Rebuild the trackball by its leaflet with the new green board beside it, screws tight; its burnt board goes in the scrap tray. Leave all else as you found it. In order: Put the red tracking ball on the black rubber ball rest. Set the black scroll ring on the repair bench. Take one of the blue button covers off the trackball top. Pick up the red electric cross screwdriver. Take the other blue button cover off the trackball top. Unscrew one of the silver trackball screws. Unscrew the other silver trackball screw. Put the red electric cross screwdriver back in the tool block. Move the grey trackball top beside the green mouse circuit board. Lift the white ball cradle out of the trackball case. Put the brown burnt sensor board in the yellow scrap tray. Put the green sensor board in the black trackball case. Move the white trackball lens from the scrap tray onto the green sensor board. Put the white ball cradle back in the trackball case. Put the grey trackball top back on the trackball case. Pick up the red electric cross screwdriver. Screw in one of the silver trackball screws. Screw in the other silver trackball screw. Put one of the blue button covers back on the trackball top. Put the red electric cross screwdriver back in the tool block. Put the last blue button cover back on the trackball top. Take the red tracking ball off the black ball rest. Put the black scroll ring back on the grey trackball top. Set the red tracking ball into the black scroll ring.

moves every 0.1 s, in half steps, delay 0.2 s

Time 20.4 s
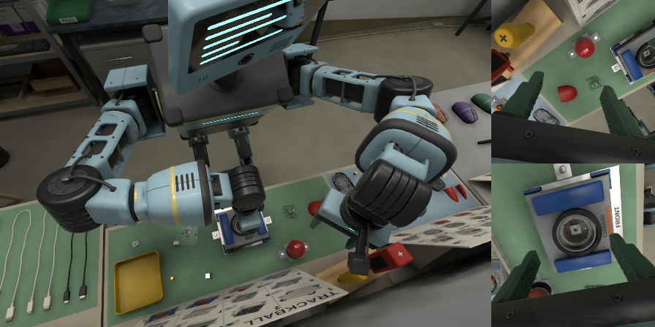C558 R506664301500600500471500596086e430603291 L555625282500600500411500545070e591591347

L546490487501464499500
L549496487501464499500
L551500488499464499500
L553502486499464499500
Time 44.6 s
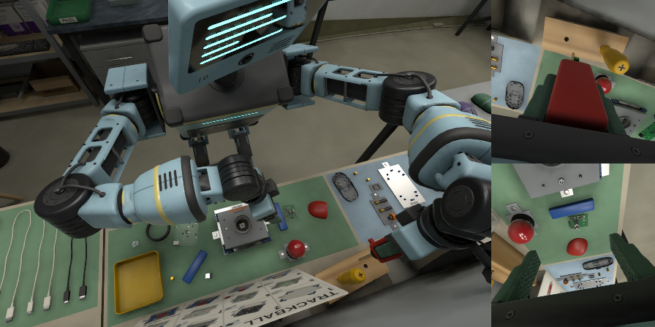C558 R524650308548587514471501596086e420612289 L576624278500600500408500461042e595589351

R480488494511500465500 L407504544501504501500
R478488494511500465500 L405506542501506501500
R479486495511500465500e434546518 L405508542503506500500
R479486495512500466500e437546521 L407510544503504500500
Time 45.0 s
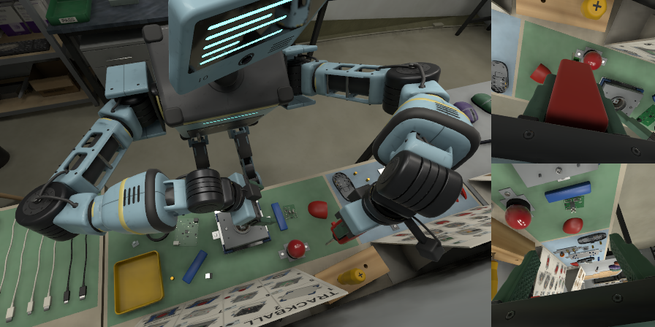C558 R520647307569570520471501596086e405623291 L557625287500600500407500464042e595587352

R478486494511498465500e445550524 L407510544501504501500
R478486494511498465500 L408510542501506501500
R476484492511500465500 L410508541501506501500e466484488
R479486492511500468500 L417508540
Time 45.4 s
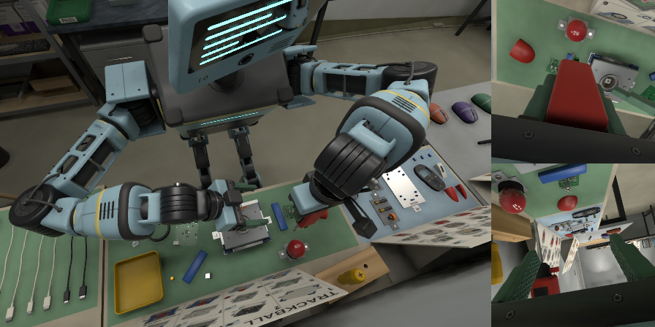C558 R515644305584548525471500596086e392633296 L537628296500600501405500467042e589585349

R482488495508500473500 L432506533500504500500
R487492495506500480500 L451504524
R494496497503500489500 L474502510
R499498499 L491500503501500501500
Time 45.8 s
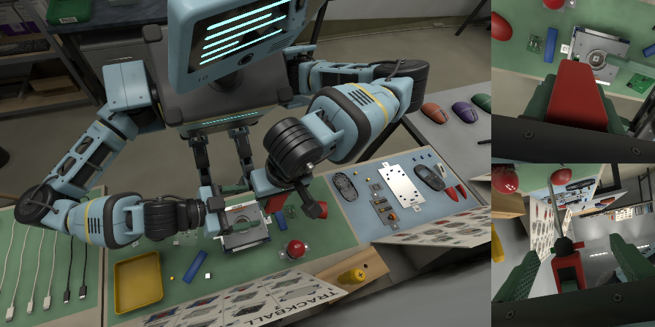C558 R510641304592527528471500596086e385643301 L520630304500600501404501471042e583582347

L500498500
hold
hold
R513502496
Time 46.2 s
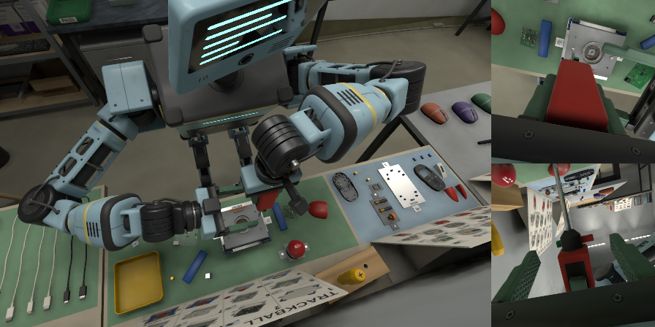C558 R510640304593524528471500596086e385644302 L518630305500600502404500471042e582583347

R526504492500502500500
R534506498
R535508505
R534508510
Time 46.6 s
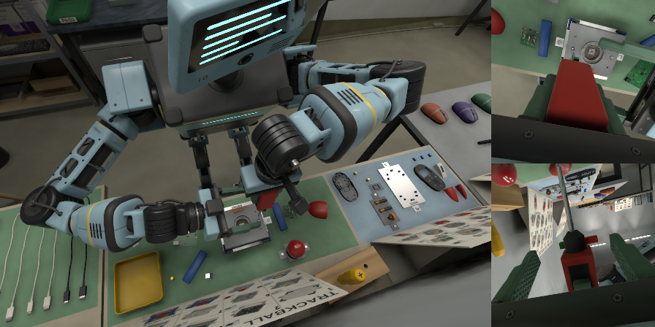C558 R514641303593524527472500596086e389644299 L518630305500600502404500471042e582583347

R528508509
R517504506
hold
hold
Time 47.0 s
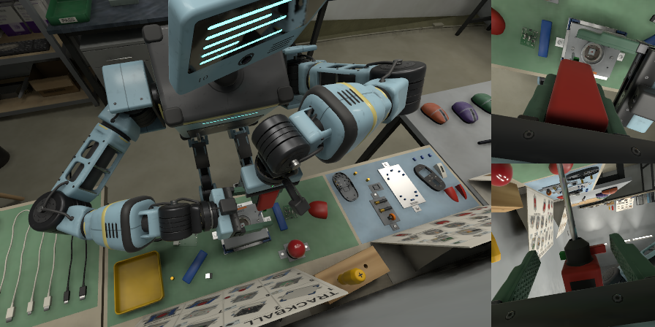C558 R520643305593524527472500596086e394644297 L518630305500600502404500471042e582583347

R500500500500500500470
R500500500
hold
R499500499
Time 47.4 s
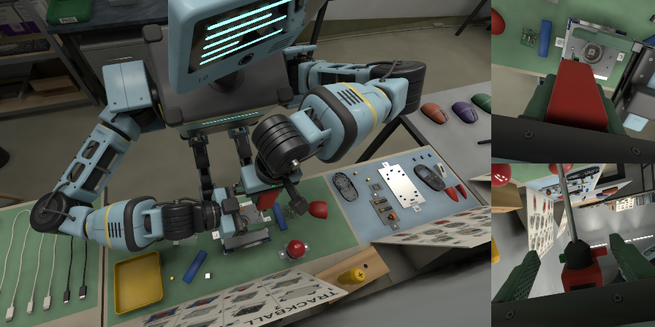C558 R521643305593524527472500596072e394644297 L518630305500600502404500471042e582583347

R500500500500500500530
R500500500
hold
hold
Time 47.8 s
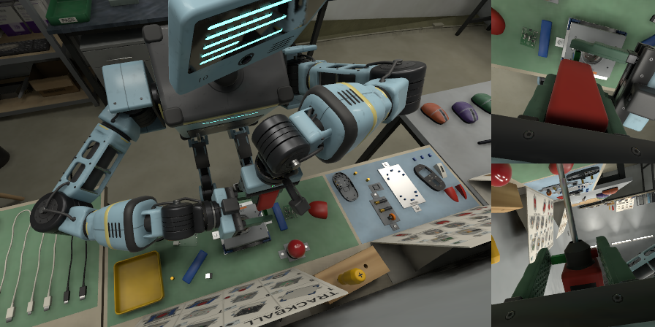C558 R520643305593524527472500596064e394644297 L518630305500600502404500471042e582583347

hold
hold
R494500500
R473498495
R445496488
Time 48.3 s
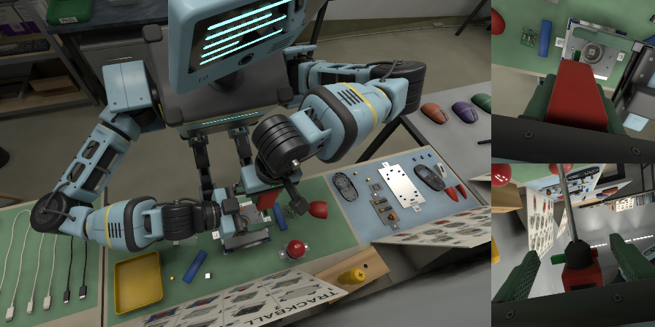C558 R520643305593524527472500596086e394644297 L518630305500600502404500471042e582583347

R420494482e431500537
R405494477e422498548
R399494477500498500500e422496554
R403494478e430492554
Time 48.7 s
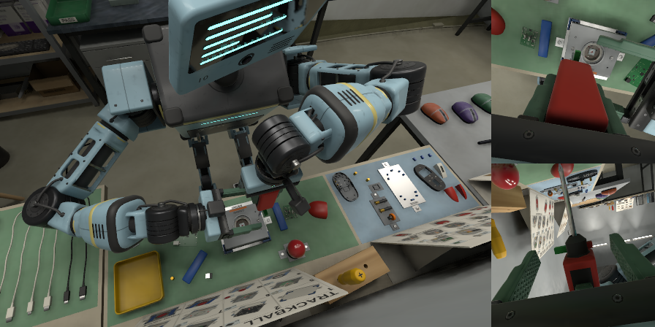C558 R507642301593524527472500596086e380644305 L518630305500600502404500471042e582583347

R420494482
R442496485
R471500492
hold
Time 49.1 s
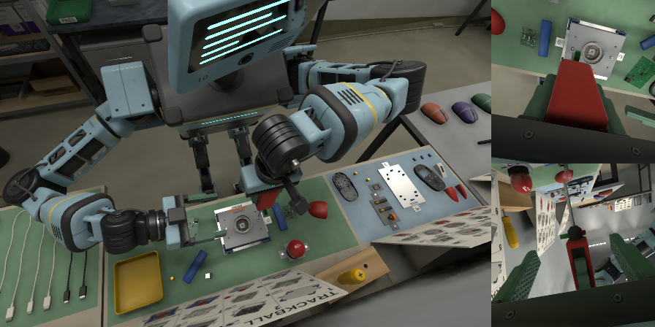C558 R488640297593524528471500596086e368642315 L518630305500600502404500471042e582582347

R500500500
hold
L500502500
L501518501
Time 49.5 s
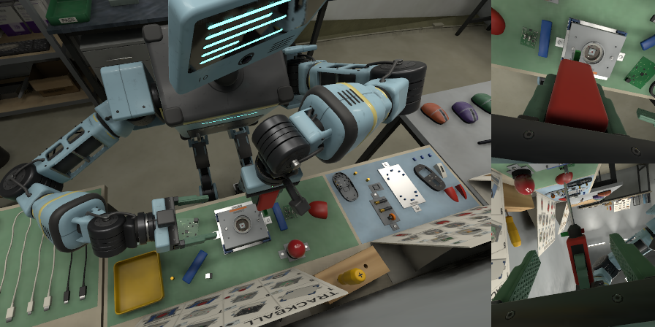C558 R486641297593524528471500596086e368642315 L518630305500600502404500471042e582582347

L503536503
L501534501
L501522501
L500516500
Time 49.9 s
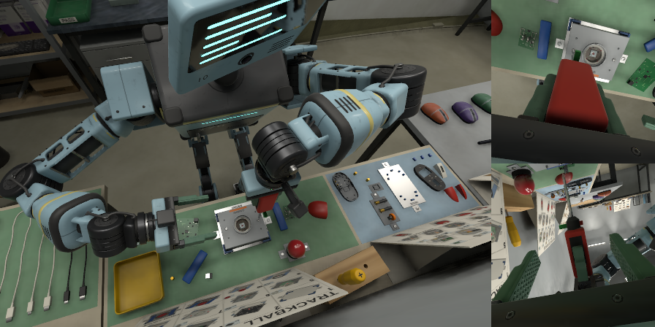C558 R486641297593525528471500596086e368642315 L518636305500600502404500471042e584585346

L500514500e500500500
L499516501
L500516500
R500500500 L500516500
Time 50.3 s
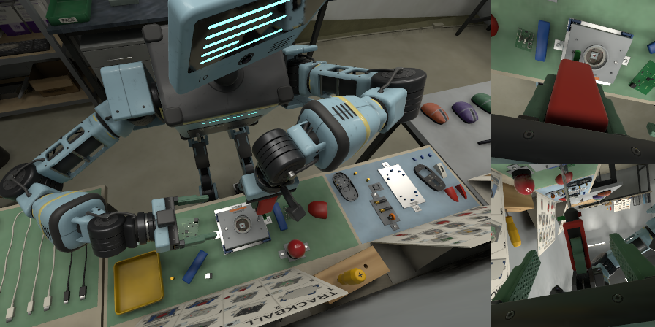C558 R486640297593524528471500596086e368642315 L518639305499600502404500471042e584586345

hold
hold
hold
hold
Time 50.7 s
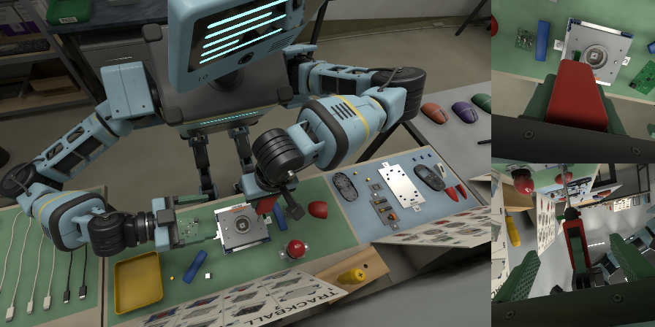C558 R486640297593524528471500596086e368642315 L518639305499600502404500471042e584586345

hold
hold
hold
hold
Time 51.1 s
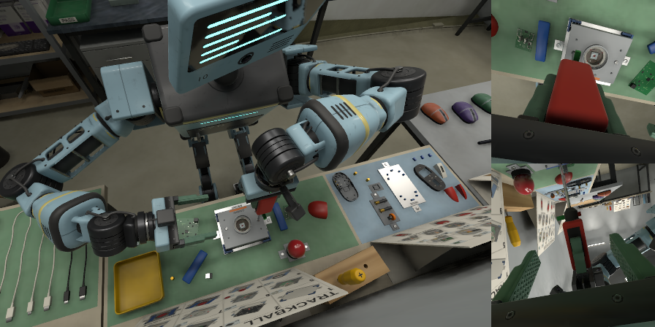C558 R486640297593524528471500596086e368642315 L518639305499600501404500471042e584586345

hold
hold
hold
L501518499
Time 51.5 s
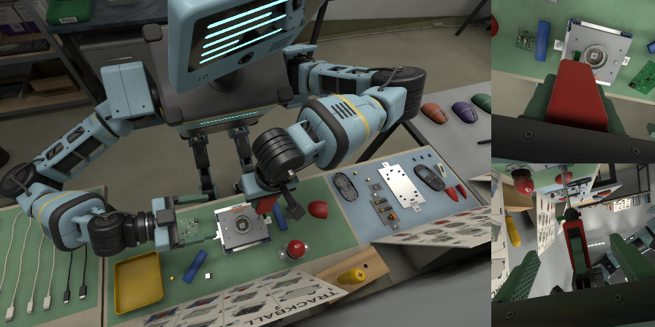C558 R486640297593524528471500596086e368642315 L518639305499600501404500471042e584586345

hold
hold
L500518500
hold
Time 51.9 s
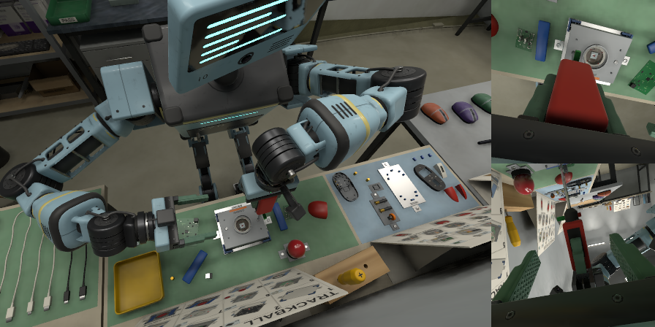C558 R486640297593524528471500596086e368642315 L518638305499600502404500471042e584586345

hold
hold
hold
L501518499
